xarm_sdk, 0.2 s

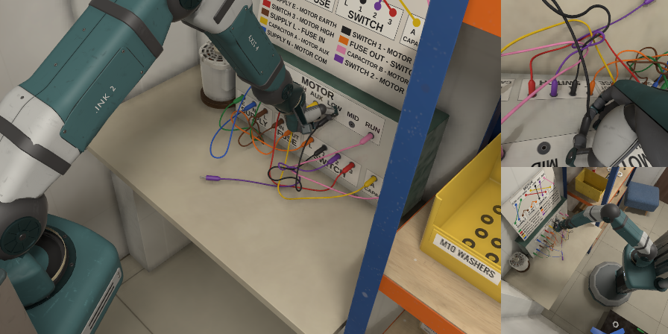R 672 -310 978, 59 -74 -32, 24 53 -81, 13, tips 17 27 106, 17 66 107, 6 43 75. Base. Camera -256 -394 1717, 69 19 -70, 28 -96 1
arm.set_servo_cartesian([671.7, -310.4, 977.9, -111.4, 29.4, -152.5])
arm.set_gripper_position(111)
arm.move_thumb(17.1, 27.3, 106.4)
arm.move_index(17.5, 66.3, 107.1)
arm.move_middle(6.3, 43.4, 74.6)
base.move(0.0, 0.0, 0.0)

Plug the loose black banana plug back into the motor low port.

arm.set_servo_cartesian([672.3, -310.8, 979.1, -110.5, 29.5, -151.6])
arm.set_gripper_position(99)
arm.move_thumb(17.0, 28.0, 106.7)
arm.move_index(17.1, 65.9, 107.7)
arm.move_middle(6.3, 44.0, 77.3)
base.move(0.2, 0.0, 0.0)
